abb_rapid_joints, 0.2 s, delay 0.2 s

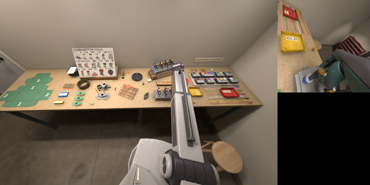R joints -9 87 188 -29 -111 126, 662 4 974, 0 0 -100, -52 -85 0, 16, tips 14 31 122, 25 62 123, 6 63 122, -8 29 64, -17 31 56. Torso joints 709. Base. Camera 22 196 1678, 54 19 -82, 34 -94 0
MoveAbsJ [-9.1,87.0,188.2,-29.1,-110.6,125.9], vmax, fine, tool0;
g_MoveTo 16.5;
Set_thumb [14.2,31.1,121.8];
Set_index [24.7,62.2,122.8];
Set_middle [6.2,63.1,122.3];
Set_ring [-7.6,28.8,64.1];
Set_little [-16.9,31.2,56.5];
Set_torso [709.3];
Set_base [0.0,0.0,0.0];

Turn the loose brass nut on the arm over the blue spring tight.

MoveAbsJ [-9.9,87.0,168.7,-32.4,-105.7,117.0], vmax, fine, tool0;
g_MoveTo 18.3;
Set_thumb [14.2,30.1,121.8];
Set_index [24.7,63.2,122.8];
Set_middle [6.2,64.0,122.3];
Set_ring [-7.6,28.8,65.1];
Set_little [-16.5,31.2,57.1];
Set_base [0.0,0.1,0.0];
